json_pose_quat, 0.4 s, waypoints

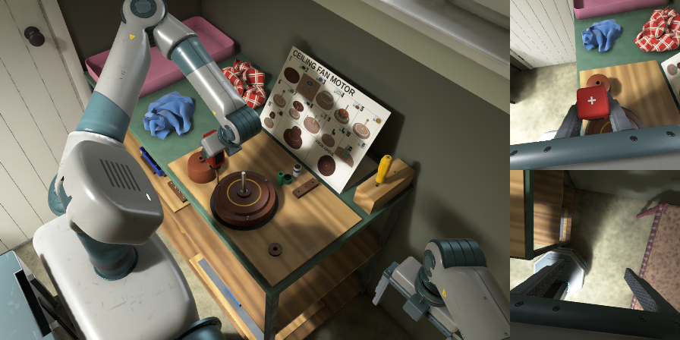R 447 -337 245, 0 0 -100, 0 -100 0, 128. L 432 322 203, 0 59 -81, 100 0 0, 42. Base. Camera 28 -390 1075, 40 51 -76, 79 -62 0
{"right": {"position": [0.447, -0.337, 0.245], "rotation": [0.001, -1.000, 0.001, 0.000], "gripper": 0.128}, "left": {"position": [0.432, 0.322, 0.203], "rotation": [0.216, -0.673, -0.672, -0.219], "gripper": 0.042}, "base": [0.000, 0.000, 0.000]}

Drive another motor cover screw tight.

{"right": {"position": [0.448, -0.337, 0.245]}, "left": {"position": [0.432, 0.322, 0.197], "rotation": [0.213, -0.674, -0.674, -0.215], "gripper": 0.032}}
